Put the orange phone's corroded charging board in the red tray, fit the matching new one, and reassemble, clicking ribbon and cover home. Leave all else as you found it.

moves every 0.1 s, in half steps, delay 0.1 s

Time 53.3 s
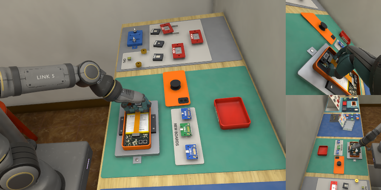C544 R474647376503600500600497496007t514526590i515554591m506537562e386575330

Rm500500497
Rt500501500
hold
Rm500500499
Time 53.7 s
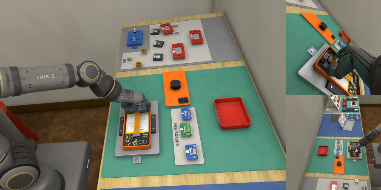C544 R474647376503600500600497496005t514527589i515553591m506537558e386575330

Ri500499500
hold
hold
R502498499i500499500
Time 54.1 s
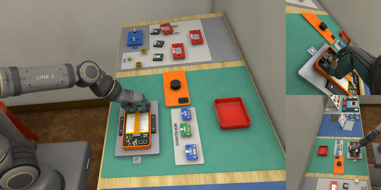C544 R474647376504600500600496496005t514527589i515552591m506537557e386575330

R502496499t500501500
R502492499
R502490499i500499500
R501488498
